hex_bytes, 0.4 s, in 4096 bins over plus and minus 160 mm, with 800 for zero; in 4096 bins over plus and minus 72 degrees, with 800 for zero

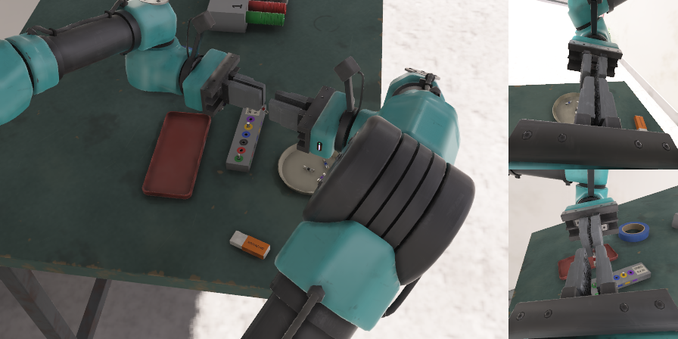R 21 651 636, -89 1 46, 46 1 89, 11. L -17 644 654, 90 1 -44, -44 -2 -90, 4. Camera 804, -2 78 62, 100 3 0

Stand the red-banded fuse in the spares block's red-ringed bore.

68285F5728055DE7E6E345E88046FF92E51D768FFF
